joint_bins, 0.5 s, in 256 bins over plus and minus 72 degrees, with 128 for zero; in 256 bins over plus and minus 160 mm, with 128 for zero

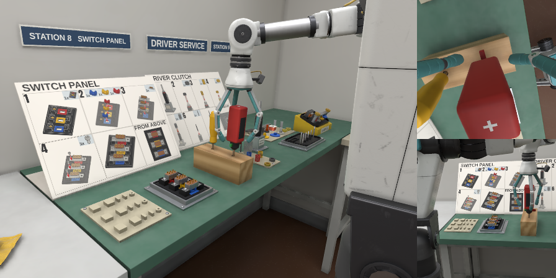R joints 112 81 -120 110 -90 80 82, 410 -389 133, 0 0 -100, -58 82 0, 74, tips 0 -44 199, 38 21 200, -38 21 199. Torso joints 380. Camera 32 340 377, 52 -80 -30, -83 -55 4

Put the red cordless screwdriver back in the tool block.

130 144 133 143 124 137 128 108 128 128 128 128 128 128 128 128 128 128
